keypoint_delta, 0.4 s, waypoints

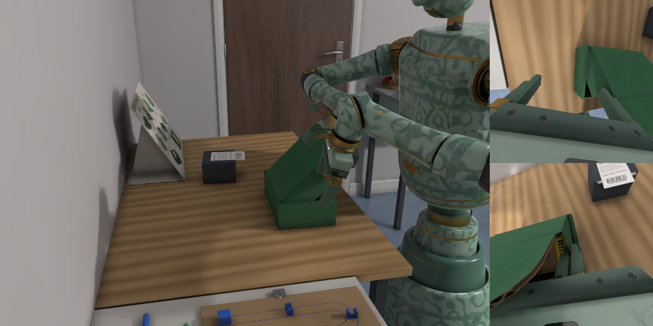R 163 480 1206, -70 71 -9, -10 2 100, 2. L 175 438 921, -26 93 28, 7 -27 96, 110. Base. Camera 595, -1 38 93, 100 3 0

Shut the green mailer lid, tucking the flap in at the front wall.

R500500500499501505500501496 L418512497561445547513509584 B500500500
